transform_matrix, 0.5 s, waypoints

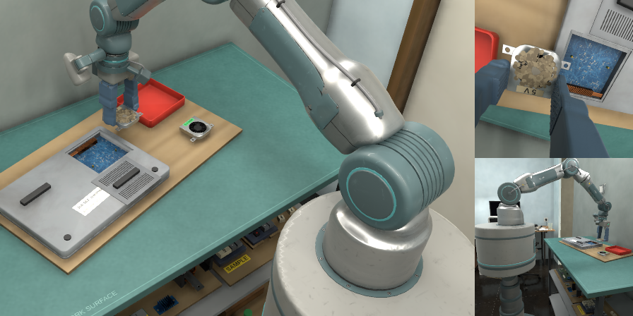R 692 59 881, -3 9 -100, -23 97 10, 55. Base. Camera -283 661 1818, 51 -53 -67, -66 -75 9
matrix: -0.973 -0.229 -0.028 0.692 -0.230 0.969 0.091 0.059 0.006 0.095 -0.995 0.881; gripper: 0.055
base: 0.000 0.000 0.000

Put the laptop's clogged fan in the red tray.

matrix: -0.973 -0.228 -0.025 0.728 -0.229 0.969 0.086 -0.061 0.005 0.090 -0.996 0.881; gripper: 0.051
